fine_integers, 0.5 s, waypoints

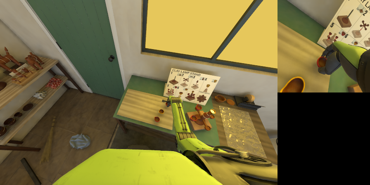R 545 -269 875, -8 3 -100, 95 -31 -8, 36, tips 15 20 124, 24 72 125, 6 71 125, -10 40 61. Base. Camera 122 2 1674, 56 2 -83, 3 -100 0
54486,-26937,87502,-24935,-17987,743,3620,1543,2045,12435,2360,7210,12508,571,7120,12492,-992,4012,6061,0,0,0

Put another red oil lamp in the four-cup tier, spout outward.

49914,-23293,96172,-24543,-18286,800,2123,1599,3146,12262,2291,6622,12408,556,6548,12325,-992,4112,5696,-1,0,-1
